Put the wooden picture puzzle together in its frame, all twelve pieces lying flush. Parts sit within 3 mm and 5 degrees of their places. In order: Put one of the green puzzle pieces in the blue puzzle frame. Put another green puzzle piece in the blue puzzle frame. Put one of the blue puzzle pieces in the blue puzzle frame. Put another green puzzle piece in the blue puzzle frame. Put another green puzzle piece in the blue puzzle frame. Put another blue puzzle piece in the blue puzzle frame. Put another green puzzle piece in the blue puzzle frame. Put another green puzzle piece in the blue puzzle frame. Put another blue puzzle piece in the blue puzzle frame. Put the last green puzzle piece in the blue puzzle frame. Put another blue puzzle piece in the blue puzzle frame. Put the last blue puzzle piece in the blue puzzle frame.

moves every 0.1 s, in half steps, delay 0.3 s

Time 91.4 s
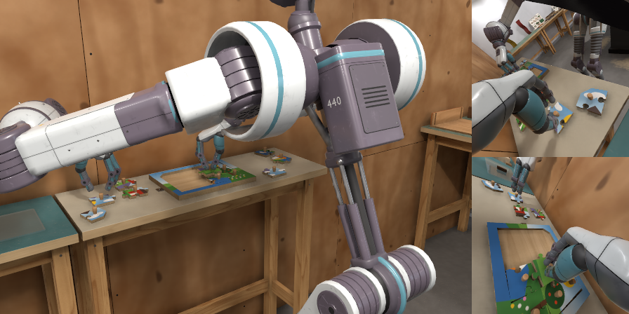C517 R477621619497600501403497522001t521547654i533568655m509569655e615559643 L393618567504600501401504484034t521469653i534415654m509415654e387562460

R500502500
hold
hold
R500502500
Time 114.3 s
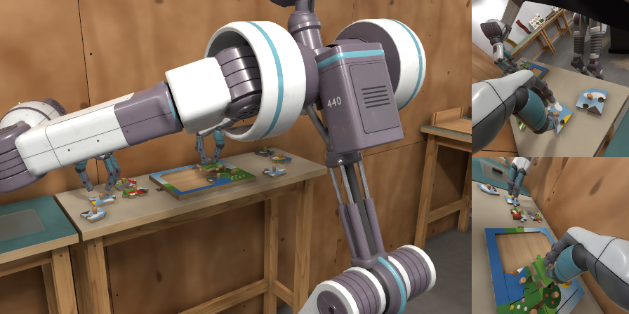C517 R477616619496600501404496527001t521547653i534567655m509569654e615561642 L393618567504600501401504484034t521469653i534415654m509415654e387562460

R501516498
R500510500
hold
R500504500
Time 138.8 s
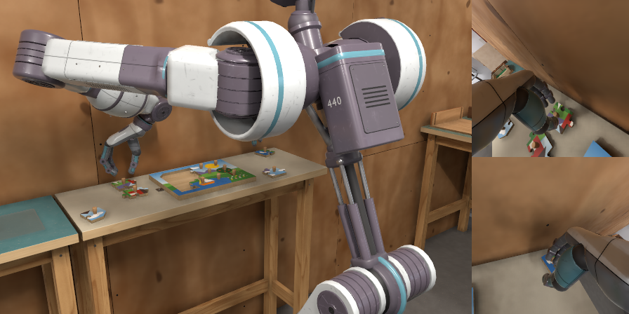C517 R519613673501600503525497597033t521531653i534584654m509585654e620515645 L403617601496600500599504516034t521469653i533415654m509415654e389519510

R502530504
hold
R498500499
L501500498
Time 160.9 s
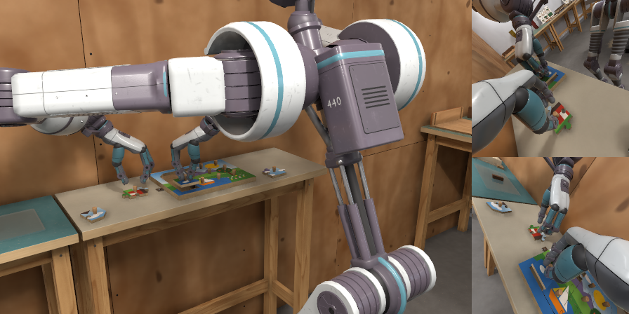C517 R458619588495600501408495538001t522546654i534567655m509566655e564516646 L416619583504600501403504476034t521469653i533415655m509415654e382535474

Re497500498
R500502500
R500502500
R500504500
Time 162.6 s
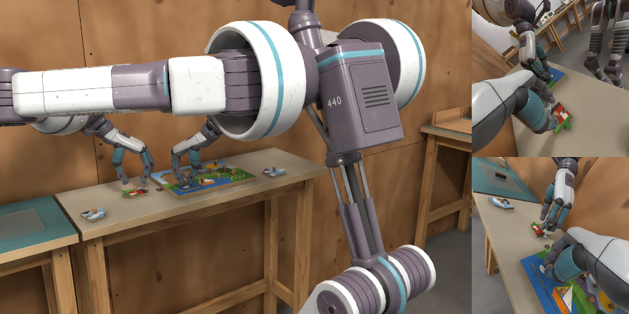C517 R459623588495600501407495537001t522546654i534568655m509566655e565520647 L416619583504600501403504476034t521469653i533415655m509415654e382535474

R500506500
R500508500
R500506500e494498498
R500504500
Ri499497499
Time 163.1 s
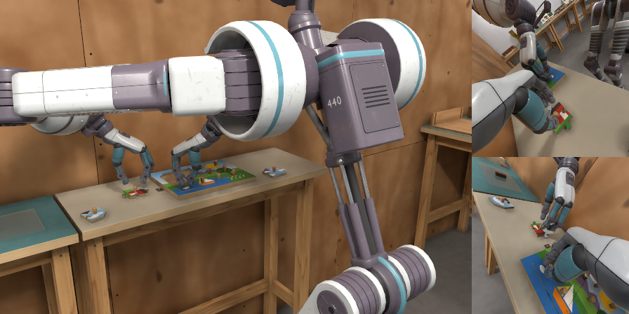C517 R459624588495600501407495537001t522546654i534567655m509566655e565521647 L416619583504600501403504476034t521469653i533415655m509415654e382535474

Rt500507498
hold
L500502500t500498500i500503500m500501501
Rt500502499i499502500m500502499 L497512501t500495500i500506500m500504501
Rt499492500i500508500m500512501 L494524501t500495500i500506500m500505500
Rt499485500i501514500m500517500 L496532499t500495500i500506500m500506500
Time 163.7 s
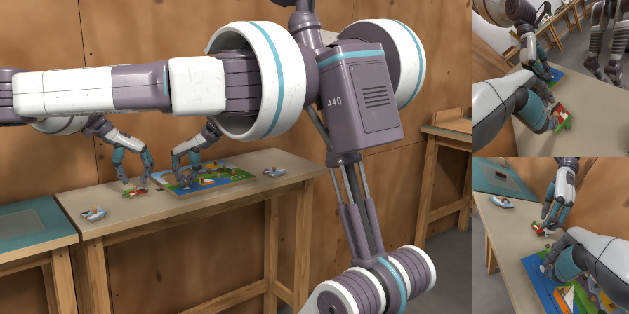C517 R459624588495600501407495537000t522546654i534568655m509566655e564520646 L416619583504600501403504476034t521469653i533415655m509415654e382535474

Rt499484500i500515500m500515500 L498532499t500495500i500506500m500506500
Rt500486500i499510500 L500520500t500496500i500506500m500505500
Rt500489500i499504500 Lt500495500i500507500m500506500
R503498499 Lt500495500i500507500m500506500
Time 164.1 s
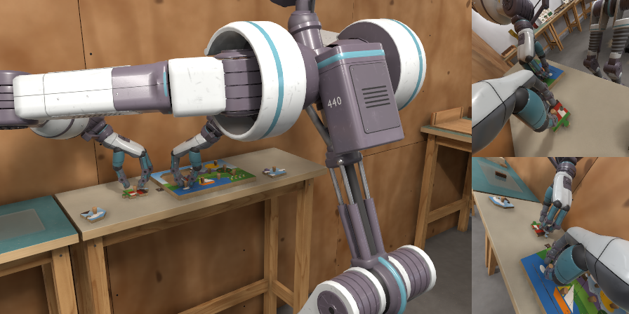C517 R459624588495600501407495537009t522544653i534573655m509573655e564520646 L416622583504600500403504476024t521465653i533421655m509419655e382537475

R500488500t500494501 Lt500495500i500507500m500506500
R500474500t500500501 Lt500494499i500504499m500506499
R502462501500498500500t500504501 Lt500494500i500501499m500506500
R510456507500492500500t500505500e524458500 Lt500499499i500503499m500501499
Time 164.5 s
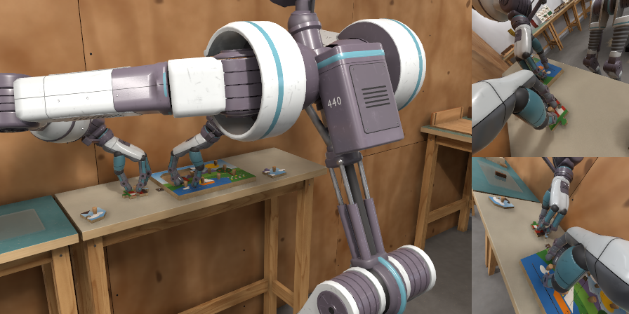C517 R459624588495600501407495537036t521528653i533585655m509585655e564520646 L416625583504600500403504476010t521459654i534430655m509428655e382538475

R528458516500484500500e548450501 Lt500496499i499505499m500502499
R562474537501466498500e595444506 Lt500496498m500502498
R593494551499448497500e626438503 L502496501t500496499
R605502559498442499500e624422492 L502476501e498488496
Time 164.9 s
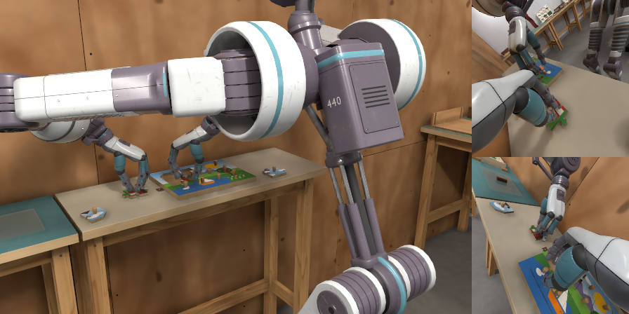C517 R459617588495600501406495534035t521529654i533585655m509585655e567515646 L416625583504600500403504476003t522455654i534432655m509432655e382538475

R602498557498444499500e597408478 L501454503t501495499e499486497
R576494544498456499500e558414474 L499450502502498501500e500476493
R545502526497474498500e520444482 L503480495500494500500
R525502517499484497500e494452484 L502488501500492500500i499504499
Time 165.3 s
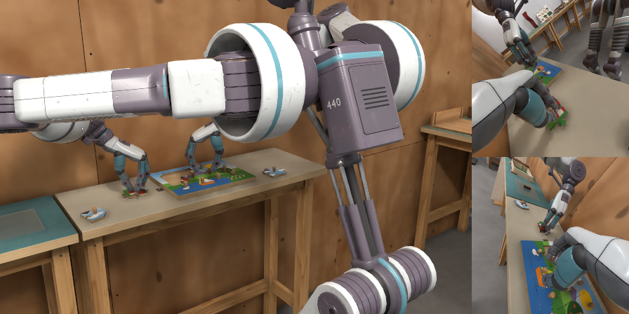C517 R476615597496600500400496502034t521530653i533585655m509585655e590502647 L416624583504600500403504476002t521455653i534435655m509432654e382538475

R519502515499488497500e482452483 L502490504500494500500
R520502513499488497500e492462487 L504490505500494500500
R523500513499488497500e507482493 L505488503500494500500
R523500513500488500500e518502498 L506488502500494500500t500496499i499503499
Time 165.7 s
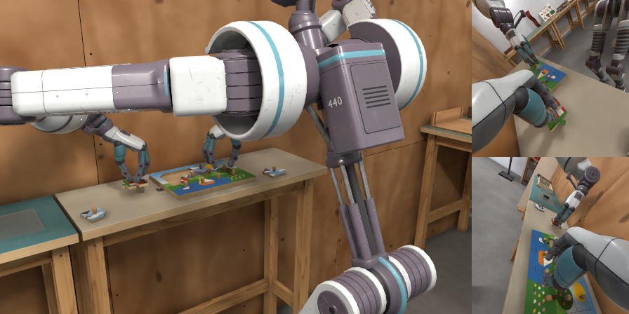C517 R488614604495600499402495479034t521530653i533585655m509585655e598489643 L416617583503600501404503473001t521455653i534434655m509432654e382534473

R522500515500488500500e531508501 L506486502500494500500
R521502512500488500500e532516502 L505488503501492498500
R519502511498488499500e546538507 L505492503501492498500t501496499
R521498512500486500500e568568510 L505488503500492500500
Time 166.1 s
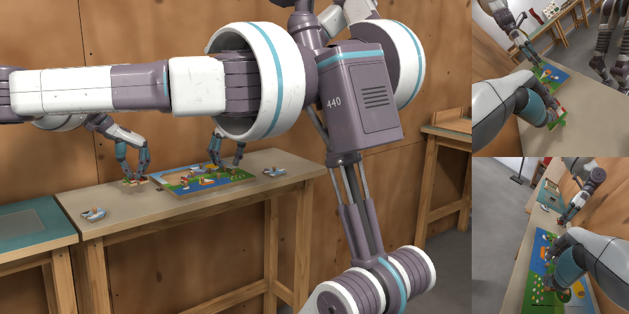C517 R493614607496600499405495470034t521530653i533585655m509585655e600486641 L417614584503600501405503469001t521455653i534435655m509432654e382533472

R538500518501478498500 L514492507500480500500
R558500532500470500500 L524496514500466500500
R566502538498464499500 L532502514500458500500
R570500540500460500500e575566485 L535498516500454500500t501495499
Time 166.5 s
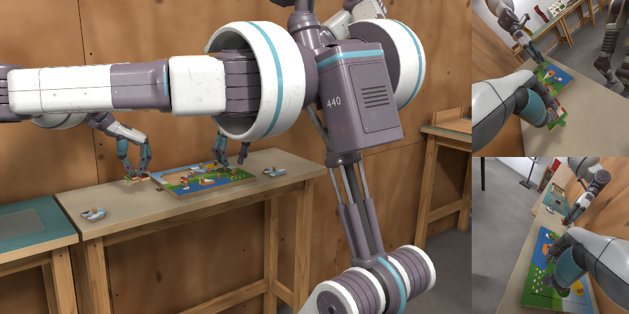C517 R497614609496600498408496461034t521530653i533585655m509585655e611493642 L418612584503600501407504463002t521455653i534435655m509432654e382532470

R575500543500456500500e564544483 L537498517500448500500
R581500545498454499500e557550483 L537502517500444500500t501494498e499476490
R575500543499456497500e543544486 L538500518503448499500m500503499
R565502539501462498500e527522489 L537496520503452499500
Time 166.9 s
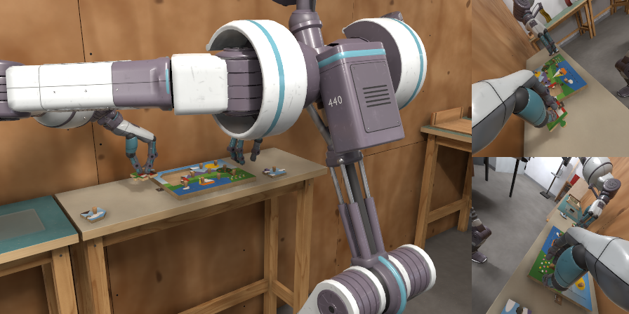C517 R511614616497600498421496439034t521530653i533585655m509585655e632512641 L424611588502600502421503438002t521455653i534435655m509432654e382530467

R557506534502466497500e513508495 L535500516502454501500e501504506
R546512529501472496500e504506498 L533502515502454501500e499536502
R527520518501484496500e496506502 L533504515502452501500e500556507
R510528509502492497500e489506505 L534500521502450501500e500562514
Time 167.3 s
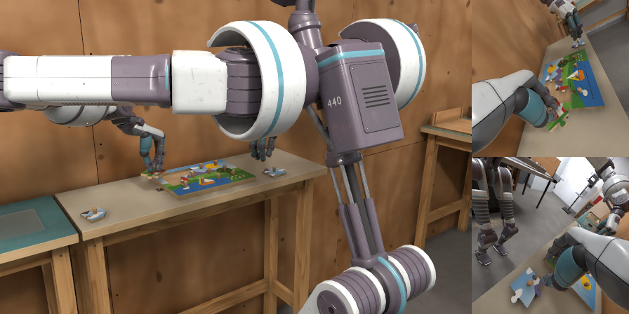C517 R527614625496600497443495418034t521530653i533585655m509585655e642520637 L432612592502600502450503413001t521455653i534435655m509432655e382524467

R505530503e488508507 L539500521502446501500e505568532
R503518502e493504503 L544500525502440501500e507570551
R502506501500500500500 L544504525502440501500e509560566
L531514518502456501500
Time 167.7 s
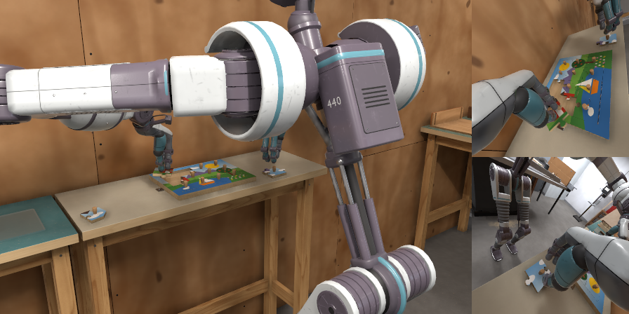C517 R534617629498600497455496411034t521530653i533585655m509585655e643522637 L439612595501600502483502401001t521455653i534435655m509432655e382534469

L518522510501474503500
L505516503
hold
L500500500502500501500
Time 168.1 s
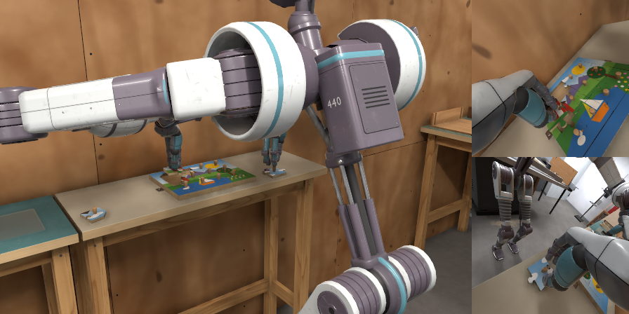C517 R534620629498600497456496410034t521530653i533585655m509585655e642523637 L447613600500600503522503402001t521455653i534435655m509432655e383546480

hold
hold
hold
hold
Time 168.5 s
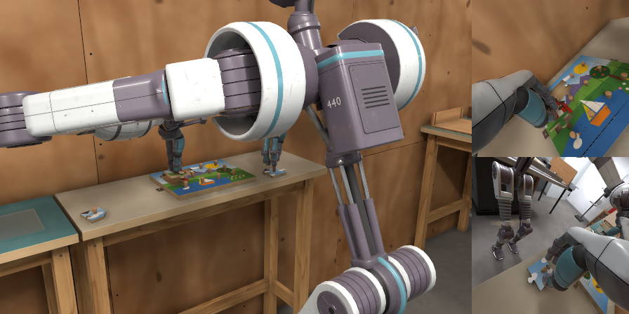C517 R534620629498600497456497410034t521530653i533585655m509585655e642523637 L448615600499600503527504404001t521455653i534435655m509432655e384548482

L498512499504492498500
L498522496509484494500
R500500500 L501526496506488494500
L501520498
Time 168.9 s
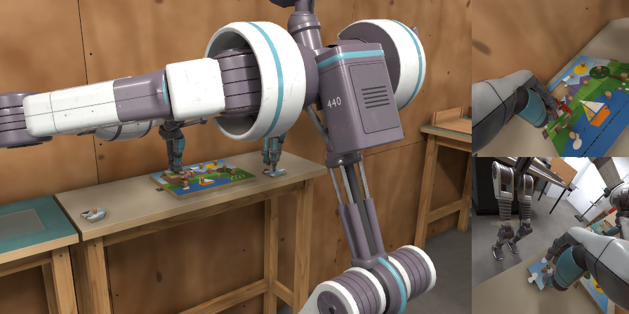C517 R534620629498600497456497410034t521530653i533585655m509585655e642523637 L448615600499600504527504404001t521455653i534435655m509432655e384548482

L500514500
L499510502
hold
L500504500
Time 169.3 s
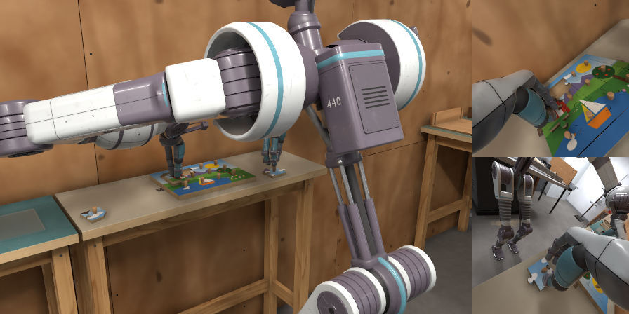C517 R534620629498600497456497410034t521530653i533585655m509585655e642523637 L448620600502600507534506406001t521455653i534435655m509432655e385552480

hold
L500502500
hold
L501502498
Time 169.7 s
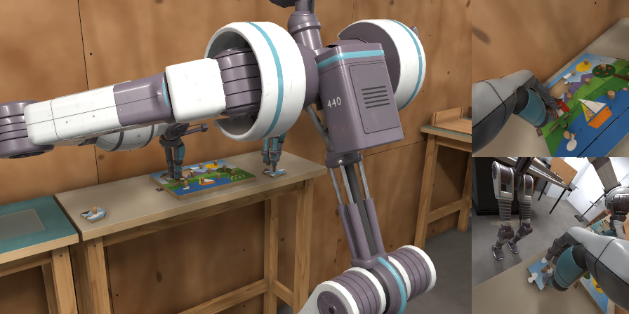C517 R534620629498600497456497410034t521530653i533585655m509585655e642523637 L448621600501600507534507406001t521455653i534435655m509432655e385553480

hold
L501502498
hold
L500502500
L499504502
L499506502
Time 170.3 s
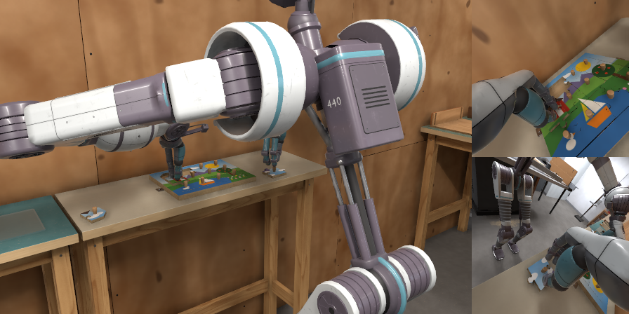C517 R534620629498600497456497410034t521530653i533585655m509585655e642523637 L448621600501600508534507406001t521455653i534435655m509432655e385553480

hold
L500502500t501495499i499504498
hold
hold
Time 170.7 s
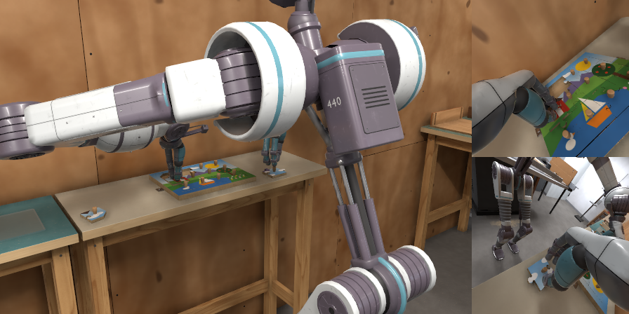C517 R534620629498600497456497410034t521530653i533585655m509585655e642523637 L448622600501600507534506406001t521455653i534435655m509432655e385554480

L501502498
L501504498
L501506498
L503506499
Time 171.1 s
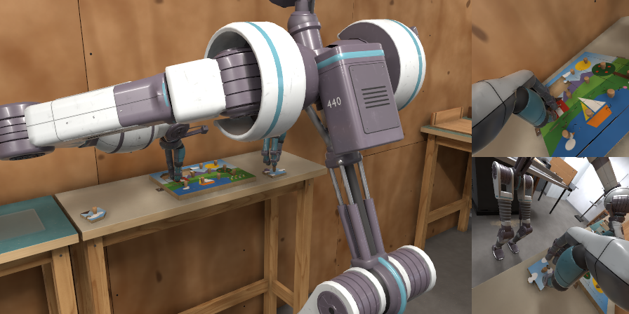C517 R534620629498600497456497410034t521530653i533585655m509585655e642523637 L448623600501600507534507406001t521455653i534435655m509432655e385554480

hold
L500504500
hold
hold
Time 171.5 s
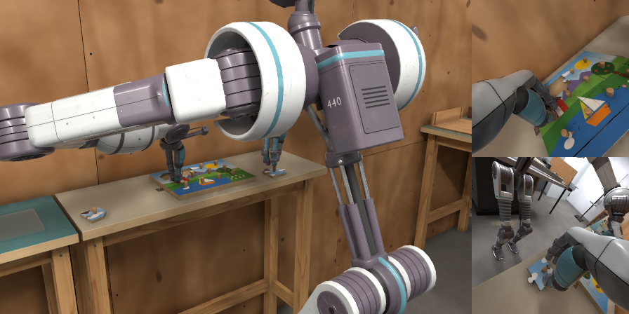C517 R534620629498600497456497410034t521530653i533585655m509585655e642523637 L448623600501600508534507406001t521455653i534435655m509432655e385555480

R501512498t500504500i500496500m500496500 Lt501498499i500502499m500502499
R502524497t500505500i500494500m500495500 L500504500t499500500i500501500m500501500
R504532498t500505500i500494500m500495500 Lt500501500i500499500m500499500
R502530501t500505500i500494500m500495500
R500520500t500504500i500494500m500495500 Lt500502500i500498500m500498500
Rt500505500i500494500m500494500 Lm500498500
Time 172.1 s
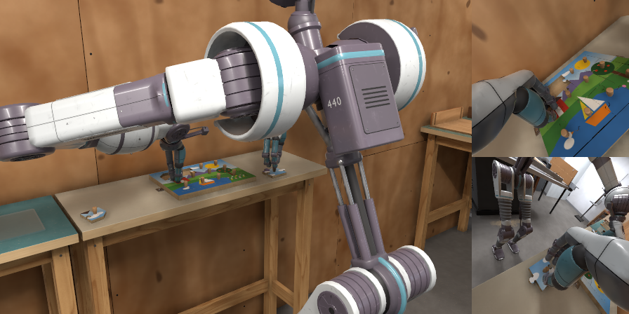C517 R534622628498600497456496410027t521533653i533582655m509582655e642524637 L448624600502600507534507406001t521455653i534435655m509432655e385555480

Rt500505500i500494500m500494500 L500498500t500507500i500494500m500494500
Rt500505500i500494500m500494500 L500488500t500511501i500491499m500490500
Rt500505500i500494500m500494500 L500472500t501513501i499484500m500488500e497482501
Rt500506500i500494500m500494500 L498460499t501510500i500486500m500490500e496474499
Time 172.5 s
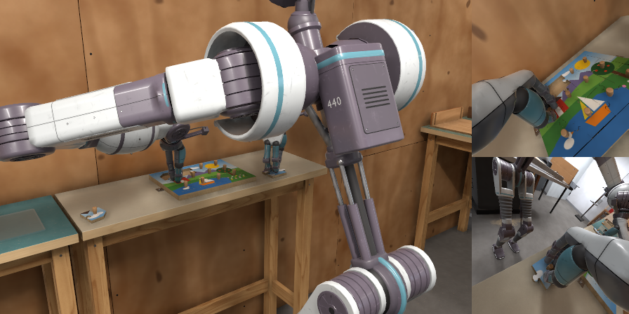C517 R535626629498600497456497410017t522538653i533575655m509576655e641526638 L448624600502600507534507406004t521456653i534433655m509430655e385555480

Rt500506499i500498499m500500499 L494456494500506500500t500505500i500492501e495470487
Rt500503499i500497499m500499499 L486460486500514500500t500500499i500498500e492468466
Rt500506498i499497498m500497498 L464476461497534501500e490458421
R500498500t500504498 L446492440497554501500t500499500e493452385
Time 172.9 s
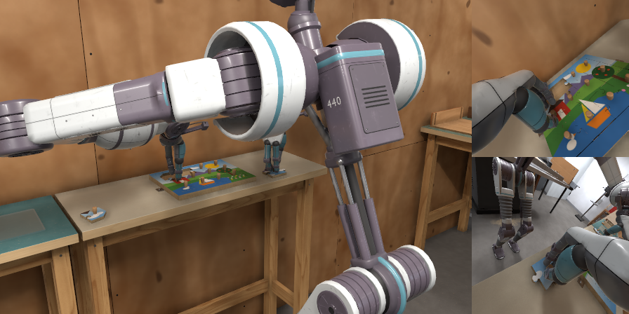C517 R534626628498600497456497410004t522543654i534568655m509569655e641526638 L448620600501600508534507406028t521468654i534420654m509419655e384552480

R498482499t501505499i499496499m499495499e500488500 L442498436500556500500e499448386
R498464499 L448498445501550498500e503450410
R500454500 L451498450499546497500e506458430
R494460501498510499500 L453500452498546499500
